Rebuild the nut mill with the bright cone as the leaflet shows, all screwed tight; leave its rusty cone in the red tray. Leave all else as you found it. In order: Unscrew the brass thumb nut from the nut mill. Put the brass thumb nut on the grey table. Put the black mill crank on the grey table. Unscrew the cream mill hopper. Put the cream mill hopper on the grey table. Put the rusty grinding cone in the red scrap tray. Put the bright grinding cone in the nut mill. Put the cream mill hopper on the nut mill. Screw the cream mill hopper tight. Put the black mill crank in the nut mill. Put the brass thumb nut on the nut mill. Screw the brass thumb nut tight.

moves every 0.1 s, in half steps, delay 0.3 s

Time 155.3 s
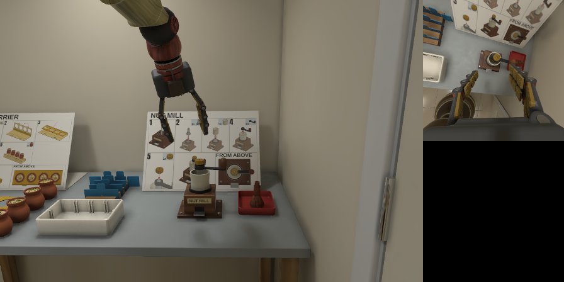C514 R484543452515592537596477518080e435447334

done
